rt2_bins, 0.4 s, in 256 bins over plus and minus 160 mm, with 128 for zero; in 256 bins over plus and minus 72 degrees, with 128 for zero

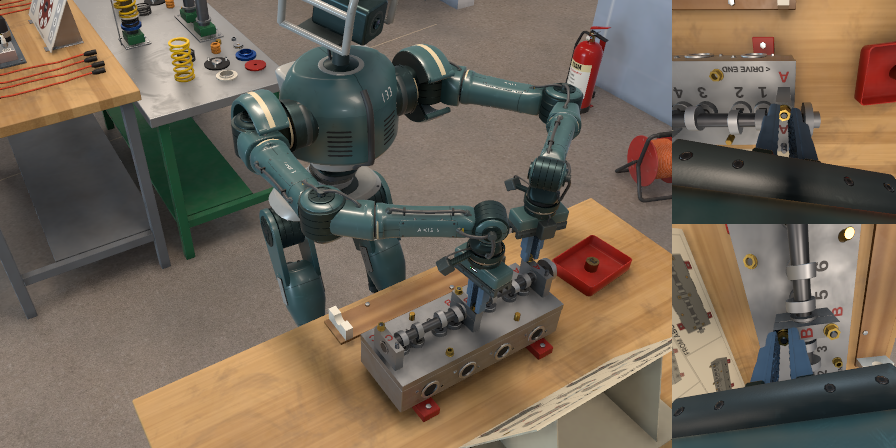R 547 2 177, 0 0 -100, -100 -9 0, 12. L 493 190 179, 0 0 -100, 23 97 0, 12. Base. Camera 1218 -687 1162, -67 37 -64, 50 87 -2

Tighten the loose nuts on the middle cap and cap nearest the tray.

0 128 127 128 128 128 86 204 128 128 128 127 128 85 192 128 128 128
